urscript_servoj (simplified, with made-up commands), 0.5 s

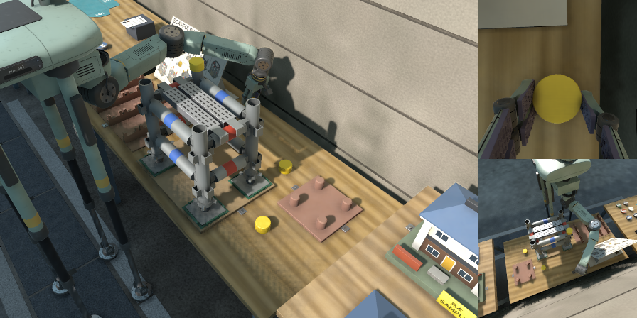R joints -15 94 104 68 93 91 42, 838 -121 732, 3 29 -96, 100 -8 1, 49. Torso joints 602. Base. Camera -209 -1124 1770, 50 52 -69, 72 -69 0
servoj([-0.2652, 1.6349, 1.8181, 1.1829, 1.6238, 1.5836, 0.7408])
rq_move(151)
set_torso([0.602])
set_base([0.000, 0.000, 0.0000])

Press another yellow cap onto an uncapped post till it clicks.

servoj([-0.4388, 1.7752, 1.7222, 1.5020, 1.4697, 1.7397, 0.3605])
rq_move(170)
set_base([0.000, 0.000, 0.0001])
